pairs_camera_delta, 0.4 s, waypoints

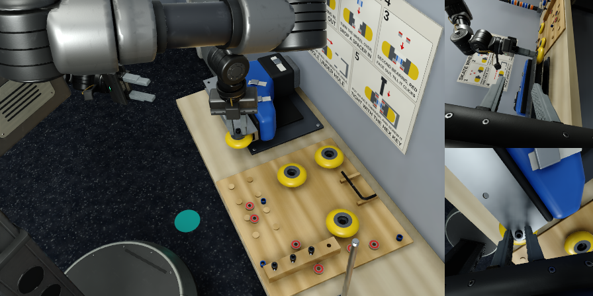R 39 -48 1080, 13 66 74, 99 -3 -15, 21. L -201 -156 1145, 91 23 -36, 13 66 74, 46. Camera 1605, -13 -66 -74

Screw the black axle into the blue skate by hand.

R: position x=+0 y=-1 z=+0 rotation rx=-6.9 ry=-35.5 rz=-40.3 | L: position x=+0 y=+0 z=+0 rotation rx=+0.2 ry=+0.3 rz=-0.2
